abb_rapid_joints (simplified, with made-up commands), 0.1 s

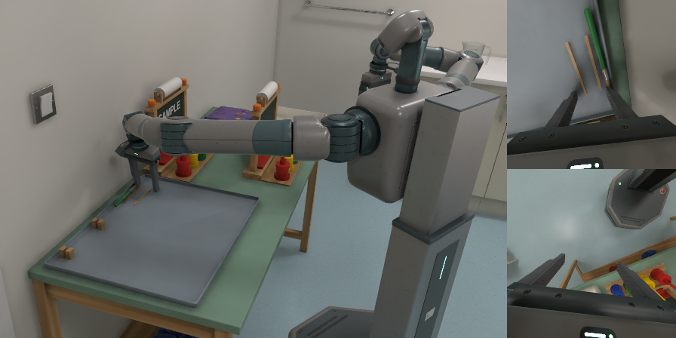R joints 106 75 -91 131 -78 97 -123, 423 -384 992, 1 0 -100, 0 100 0, 128. L joints 83 46 -99 58 102 -70 -56, 739 444 781, 7 -16 -98, 91 41 0, 70. Torso joints 648. Base. Camera -676 1199 1671, 66 -59 -46, -64 -76 6
T_ROB_R: MoveAbsJ [105.6,74.8,-91.4,131.0,-78.5,97.4,-123.1], v10, fine, tool0;
T_ROB_R: g_MoveTo 128.0;
T_ROB_L: MoveAbsJ [83.2,45.6,-99.0,58.0,101.8,-69.5,-55.7], v10, fine, tool0;
T_ROB_L: g_MoveTo 70.3;
Set_torso [648.4];
Set_base [0.0,0.0,0.0];

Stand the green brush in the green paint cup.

T_ROB_R: MoveAbsJ [105.5,74.8,-91.5,131.0,-78.6,97.3,-123.1], v10, fine, tool0;
T_ROB_L: MoveAbsJ [83.7,47.0,-100.5,58.9,102.7,-68.9,-56.5], v80, fine, tool0;
Set_torso [649.2];
